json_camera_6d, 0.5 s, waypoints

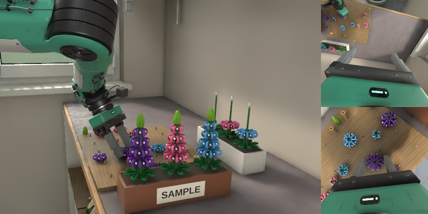R -103 119 851, 46 88 6, -32 23 -92, 55. L -127 -343 1043, -2 97 25, -39 -24 89, 110. Base. Camera 358, 2 -97 -25
{"right": {"position": [-0.103, 0.119, 0.851], "rotation": [0.827, -0.408, -0.387, -0.320, 0.225, -0.920], "gripper": 0.055}, "left": {"position": [-0.127, -0.343, 1.043], "rotation": [-0.920, 0.075, -0.385, -0.392, -0.236, 0.889], "gripper": 0.110}, "base": [0.000, 0.000, 0.000]}

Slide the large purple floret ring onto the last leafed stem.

{"right": {"position": [-0.099, 0.097, 0.847], "rotation": [0.832, -0.407, -0.378, -0.312, 0.222, -0.924], "gripper": 0.045}, "left": {"position": [-0.127, -0.342, 1.042], "rotation": [-0.920, 0.076, -0.385, -0.392, -0.236, 0.889], "gripper": 0.110}, "base": [0.000, 0.000, 0.000]}
